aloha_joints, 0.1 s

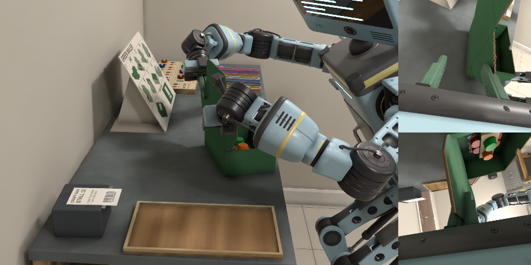R joints 129 26 -86 70 -39 70 -63, 595 -20 180, -17 80 -58, -98 -19 2, 3. L joints 109 56 -55 88 123 -78 -48, 577 240 183, 12 -81 -58, -99 -16 3, 62. Torso joints 309. Base. Camera 674 1438 665, -4 -92 -39, -100 3 2
[1.910, 0.974, -0.961, 1.529, 2.149, -1.353, -0.842, 0.56, 2.258, 0.462, -1.507, 1.214, -0.685, 1.220, -1.096, 0.02, 0.309, 0.000, 0.000, 0.000]

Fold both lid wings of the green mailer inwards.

[1.888, 1.000, -0.953, 1.643, 2.140, -1.299, -0.774, 0.56, 2.259, 0.463, -1.509, 1.216, -0.686, 1.214, -1.091, 0.00, 0.309, 0.000, 0.000, 0.000]
